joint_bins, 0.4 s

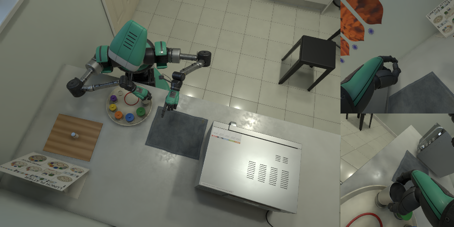R joints 126 35 -77 124 95 -65 23, 418 61 104, 0 1 -100, 33 94 1, 50, tips 15 13 124, 23 78 125, 6 77 125, -10 43 56, -22 42 50. L joints 137 77 -79 121 83 -57 30, 589 213 237, 43 -17 -88, -82 33 -47, 0, tips 33 -78 95, 29 -110 121, 5 -40 64, -10 -38 59, -22 -38 54. Torso joints 51. Base. Camera 1110 189 1522, -36 3 -93, 9 100 0

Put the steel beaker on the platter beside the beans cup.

120 132 123 133 118 133 127 93 128 128 128 128 128 128 128 128 128 128 128 128 128 128 128 128 128 128 128 128 128 128 0 128 128 128 128 128 128 128 128 128 128 128 128 128 128 128 128 128 128 128
